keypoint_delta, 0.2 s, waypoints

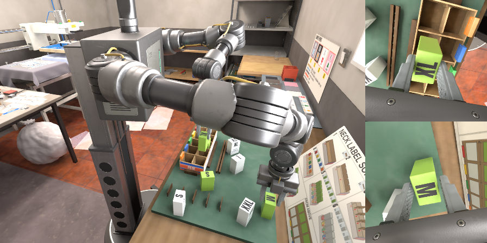R 286 563 433, 0 100 0, 93 0 -38, 42. L 86 489 704, 0 100 0, -94 0 34, 33. Base. Camera 648, -1 51 86, 100 1 0

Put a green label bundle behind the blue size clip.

R500500500 L500535500509500497491500503 B500500500
